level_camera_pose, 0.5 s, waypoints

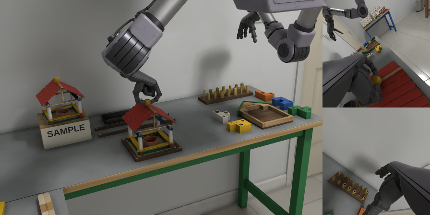R 394 311 1614, 0 100 0, -39 0 92, 96, tips 15 -12 123, 26 105 124, 5 106 125, -16 106 122, -40 102 103. L -70 452 1173, 1 100 0, -91 1 -41, 8, tips 15 -29 108, 22 -59 110, 5 -45 63, -12 -42 56, -28 -40 51. Base. Camera 628, -2 37 93, 100 5 0
R598578653500600500461500592096t500500500i500500500m500500500r500500500l500500500 L482613543501600500409501459008t500500500i500500500m500500500r500500500l500500500 B500500500

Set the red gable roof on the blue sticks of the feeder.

L483615543501600500409501458000t501492497i499508496
